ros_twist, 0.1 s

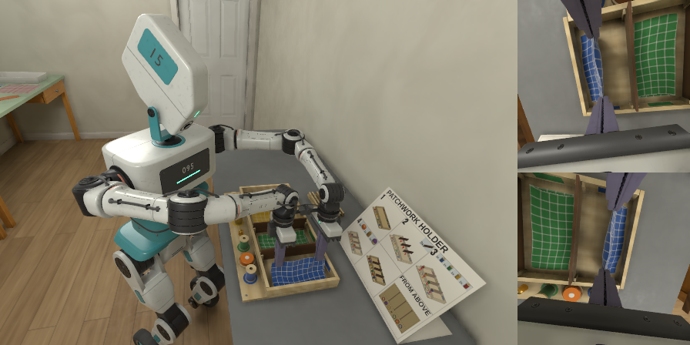R 478 73 74, 8 -7 -99, 72 -68 11, 2. L 581 182 74, 8 -7 -99, -73 68 -10, 2. Base. Camera 714 -486 803, -44 72 -53, 83 56 7

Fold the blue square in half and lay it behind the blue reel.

right_twist: {linear: {x: -0.011, y: 0.010, z: -0.016}, angular: {x: -0.04, y: -0.06, z: 0.00}}
right_gripper: {position: 0.001}
left_twist: {linear: {x: -0.009, y: 0.003, z: -0.016}, angular: {x: 0.00, y: 0.00, z: 0.00}}
left_gripper: {position: 0.002}
cmd_vel: {linear: {x: 0.000, y: 0.000}, angular: {z: 0.00}}
